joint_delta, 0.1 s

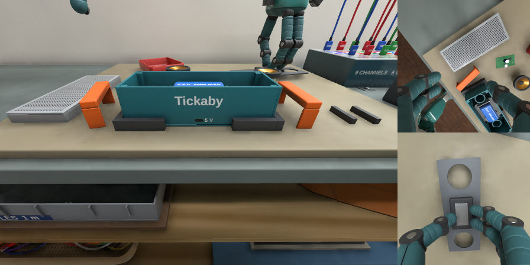R joints 104 51 -74 75 -87 89 32, 595 -168 47, 0 0 -100, -97 -26 0, 20, tips 0 -20 145, 12 17 146, -12 18 146. L joints 119 75 -79 122 -71 88 39, 407 172 143, 2 0 -100, 82 -57 1, 70, tips 0 44 145, 12 -43 147, -12 -44 147. Torso joints 425. Base. Head 0 33. Camera 190 1 117, 83 0 -55, 0 -100 0

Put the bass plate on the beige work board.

R494498498501495492502485t500513495i500490496m500491497 L504422489492481476420501t500500500i500500500m500501500 B500500500
